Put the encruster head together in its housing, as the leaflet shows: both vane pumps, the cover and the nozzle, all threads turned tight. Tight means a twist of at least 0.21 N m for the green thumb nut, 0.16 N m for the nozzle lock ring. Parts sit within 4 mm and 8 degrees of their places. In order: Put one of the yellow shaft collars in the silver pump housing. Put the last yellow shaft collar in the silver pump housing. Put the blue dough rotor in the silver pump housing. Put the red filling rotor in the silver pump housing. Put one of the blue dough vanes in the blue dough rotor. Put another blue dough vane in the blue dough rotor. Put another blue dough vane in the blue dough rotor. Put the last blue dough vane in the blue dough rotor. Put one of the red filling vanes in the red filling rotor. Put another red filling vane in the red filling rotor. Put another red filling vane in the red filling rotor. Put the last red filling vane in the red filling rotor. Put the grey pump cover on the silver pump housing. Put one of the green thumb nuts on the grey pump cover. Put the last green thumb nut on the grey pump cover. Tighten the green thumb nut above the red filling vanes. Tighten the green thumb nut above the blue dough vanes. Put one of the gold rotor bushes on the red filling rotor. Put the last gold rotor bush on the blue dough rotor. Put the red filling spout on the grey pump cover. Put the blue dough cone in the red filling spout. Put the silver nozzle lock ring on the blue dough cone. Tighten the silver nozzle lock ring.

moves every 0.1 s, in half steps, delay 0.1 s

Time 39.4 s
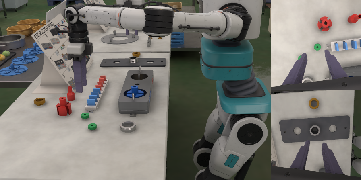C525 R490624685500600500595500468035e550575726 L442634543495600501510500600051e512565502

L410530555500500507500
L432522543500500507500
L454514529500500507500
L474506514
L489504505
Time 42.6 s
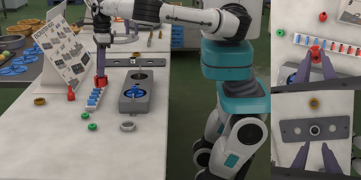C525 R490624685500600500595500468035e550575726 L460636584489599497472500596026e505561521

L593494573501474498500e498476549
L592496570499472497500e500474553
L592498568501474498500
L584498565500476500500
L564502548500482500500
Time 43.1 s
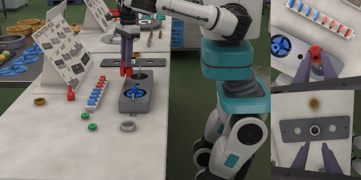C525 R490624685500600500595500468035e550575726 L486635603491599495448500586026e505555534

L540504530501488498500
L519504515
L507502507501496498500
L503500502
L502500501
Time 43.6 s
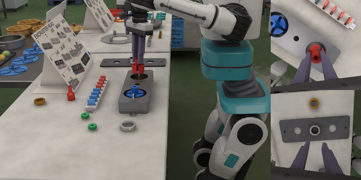C525 R490624685500600500595500468035e550575726 L496636611492599494440500580026e505554542

hold
hold
L503514499
L504530498
L503532499
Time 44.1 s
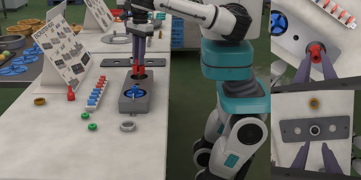C525 R490624685500600500595500468035e550575726 L497638611492599494439500579026e505555542

L500528500
L500530500e498508503
L500534500
L500534500
L500530500
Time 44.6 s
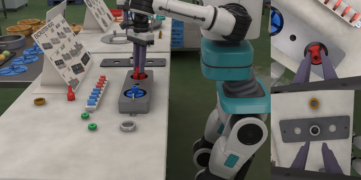C525 R490624685500600500595500468035e550575726 L497647611492599494439500579026e504558543

L500518500
L500506500502500501500
hold
hold
L500502500500500500510
L500502500500500500509
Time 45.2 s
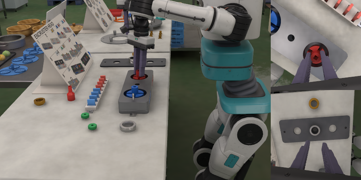C525 R490624685500600500595500468035e550575726 L497650611492599494439500580026e503561544

hold
hold
L500496500
L500478500
L496460499500502500500
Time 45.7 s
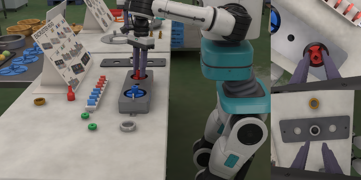C525 R490624685500600500595500468035e550575726 L497650611492599494439500580035e503561544

L478454490501510498500
L454460478501522498489
L423476464501536496500
L401494454502548494500e496520456
L392510448503552492500e495528461
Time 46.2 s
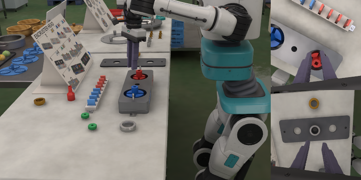C525 R490624685500600500595500468035e550575726 L487640607492600496453500588024e503559536

L393516447502552494500e494536474
L397520449501552496500e492534494
L405522455501548496500
L429520466499536497500
L454518478498524499500
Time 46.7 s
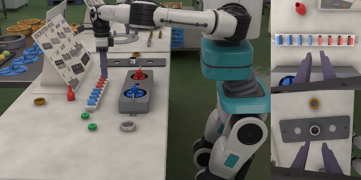C525 R490624685500600500595500468035e550575726 L458644593499600501499499600024e502568531

L477510491
L491504499499504502500
L497500501
hold
hold
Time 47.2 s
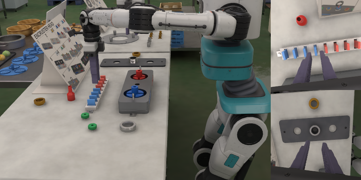C525 R490624685500600500595500468035e550575726 L452647589500600500510500599024e501571533

L500520500
L498540499500502500500
L499544497
L500534500500500500476
L500520500
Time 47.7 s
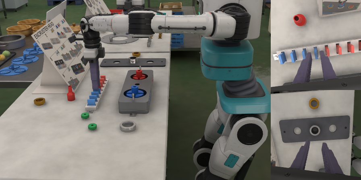C525 R490624685500600500595500468035e550575726 L452654589500600500511500599024e501574534

hold
hold
hold
hold
L500498500
L500482500
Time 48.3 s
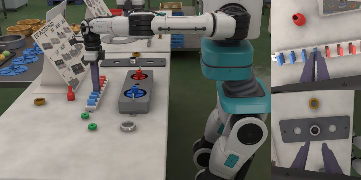C525 R490624685500600500595500468035e550575726 L452656589500600500511500599007e501576534

L503464499
L513448495e505468482
L525438488e508460471
L549436478e515454450
L571442466
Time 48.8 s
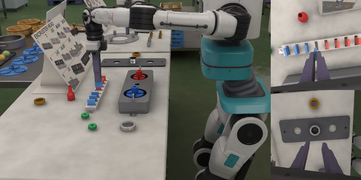C525 R490624685500600500595500468035e550575726 L456643587499600500511500599007e502569530

L587454458
L596468454
L599480454e533478426
L601488455
L602498453
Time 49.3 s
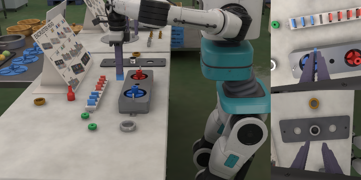C525 R490624685500600500595500468035e550575726 L481633576499600500511500599007e510561509

L596508454
L572522465
L546534478
L521538490e503508492
L504534498e497508501
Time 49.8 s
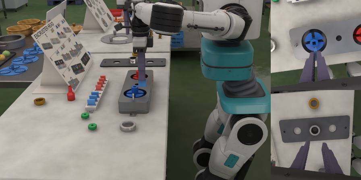C525 R490624685500600500595500468035e550575726 L500638567500600500511500599007e517562495

L498522499
L497510501
hold
L500502500
hold
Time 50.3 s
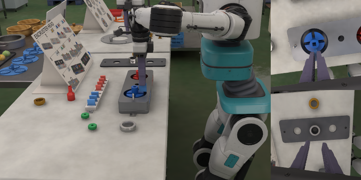C525 R490624685500600500595500468035e550575726 L500642567500600500511500599007e517563495

hold
hold
L497506501500498500500
L497514501500496500500
L497518501
L499518502
